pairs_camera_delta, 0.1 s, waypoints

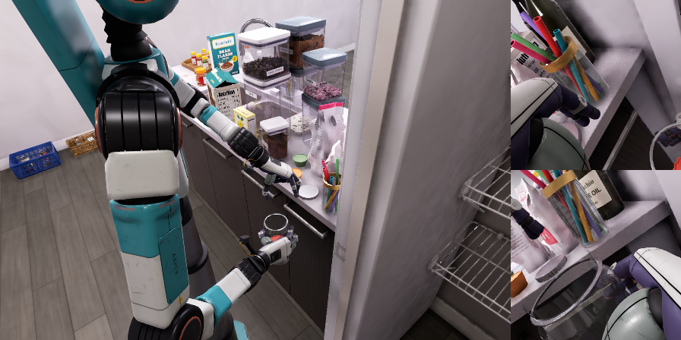R 71 202 981, -1 -32 95, 100 -10 -2, 78, tips 14 3 123, 20 99 121, 4 93 123, -13 95 120, -28 92 103. L 87 79 971, 9 85 52, -99 11 0, 80, tips 15 1 122, 24 -93 122, 6 -96 123, -8 -31 78, -18 -32 70. Camera 1650, -9 -80 -59

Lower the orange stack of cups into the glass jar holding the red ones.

R: position x=-1 y=+0 z=-1 rotation rx=+0.0 ry=+0.1 rz=+0.0 grip=-15 thumb thumb_x=+4 thumb_y=+47 thumb_z=-11 index index_x=+0 index_y=-19 index_z=+3 middle middle_x=+0 middle_y=-15 middle_z=-1 ring ring_x=+1 ring_y=-7 ring_z=+1 little little_x=+0 little_y=-1 little_z=+0 | L: position x=+23 y=-51 z=+52 rotation rx=+3.6 ry=+1.4 rz=+1.2 grip=-3 thumb thumb_x=+0 thumb_y=-2 thumb_z=+0 index index_x=+0 index_y=-1 index_z=+0 middle middle_x=+0 middle_y=+2 middle_z=+0 ring ring_x=-1 ring_y=+0 ring_z=+0 little little_x=+0 little_y=+0 little_z=+0
